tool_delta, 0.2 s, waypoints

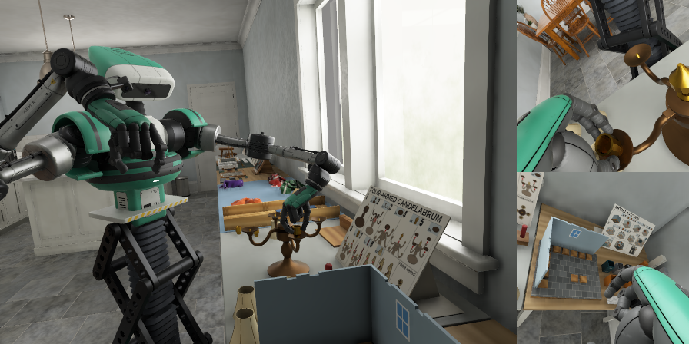R -228 75 610, 0 100 1, 93 1 -38, 40, tips 15 9 117, 15 85 118, 6 43 74, -10 40 66, -22 39 59. L 91 340 985, 0 100 0, 99 0 16, 26, tips 16 -26 124, 24 -67 126, 6 -66 126, -10 -43 56, -22 -42 51. Base. Camera 538, -1 16 99, 100 8 0

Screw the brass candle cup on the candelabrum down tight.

R501500500500500500501t500500500i500499500m500501500r500500500l500500500 L500500500500500500506t500503500i500497500m500496500r500500500l500501501 B500500500
